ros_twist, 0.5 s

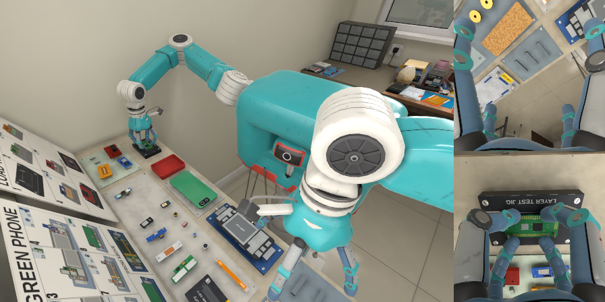R 293 -521 32, -1 1 -100, 77 64 0, 34, tips 0 -22 123, 25 0 123, 0 25 123, -26 0 123. L 416 167 238, 0 0 -100, 0 -100 0, 126, tips 0 73 123, 73 0 123, 0 -73 123, -73 0 123. Base. Camera 622 195 565, -59 -52 -62, -67 74 2

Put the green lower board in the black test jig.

right_twist: {linear: {x: 0.000, y: 0.002, z: -0.006}, angular: {x: 0.00, y: 0.00, z: 0.00}}
right_gripper: {position: 0.019}
right_thumb: {thumb_x: 0.000, thumb_y: 0.000, thumb_z: 0.000}
right_index: {index_x: 0.000, index_y: 0.000, index_z: 0.000}
right_middle: {middle_x: 0.000, middle_y: 0.000, middle_z: 0.000}
right_ring: {ring_x: 0.000, ring_y: 0.000, ring_z: 0.000}
left_twist: {linear: {x: 0.000, y: 0.000, z: 0.000}, angular: {x: 0.00, y: 0.00, z: 0.00}}
left_gripper: {position: 0.126}
left_thumb: {thumb_x: 0.000, thumb_y: 0.000, thumb_z: 0.000}
left_index: {index_x: 0.000, index_y: 0.000, index_z: 0.000}
left_middle: {middle_x: 0.000, middle_y: 0.000, middle_z: 0.000}
left_ring: {ring_x: 0.000, ring_y: 0.000, ring_z: 0.000}
cmd_vel: {linear: {x: 0.000, y: 0.000}, angular: {z: 0.000}}
